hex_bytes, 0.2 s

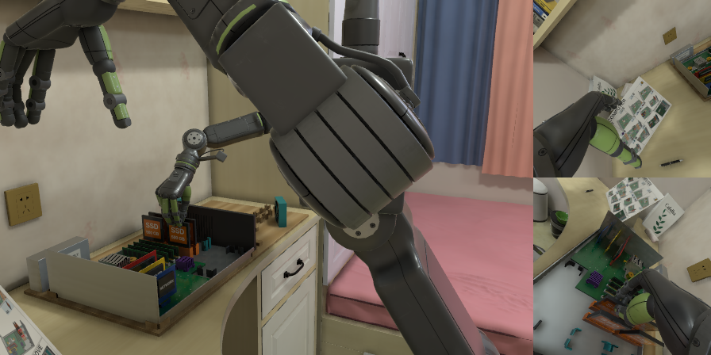R -237 418 1168, 0 100 -2, -47 -2 -88, 2, tips 14 37 124, 24 53 125, 6 54 125, -10 43 55, -22 42 51. L -208 57 500, 0 100 2, 96 0 -27, 96, tips 15 12 123, 21 -106 124, 4 -106 125, -13 -107 122, -28 -104 102. Base. Camera 531, 0 25 97, 100 1 0

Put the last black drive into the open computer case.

800800800800800800FFF7E872785C826884834808866831800800800800800800800800800800800800000800800800800800800800800800800800800800800800800800800
